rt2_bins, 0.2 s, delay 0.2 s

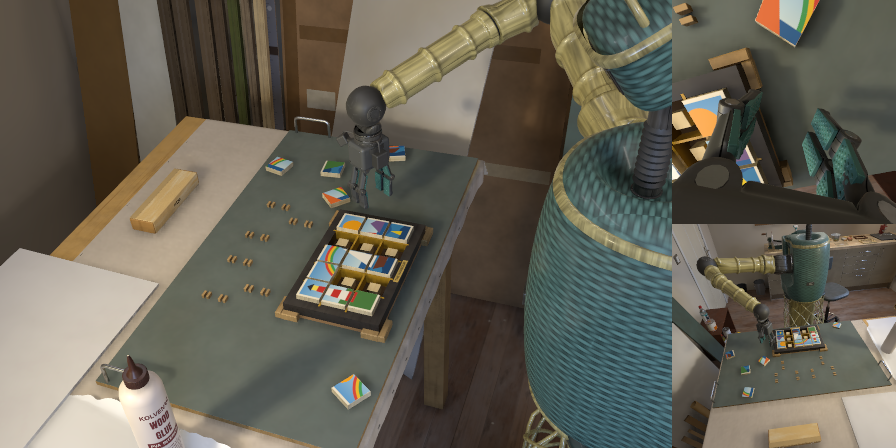R 621 -360 1002, -1 0 -100, -51 -86 0, 60. Base. Camera 86 961 2073, 34 -70 -63, -92 -38 -8

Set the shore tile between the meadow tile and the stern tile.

0 161 99 128 128 128 80 119 128 128 128
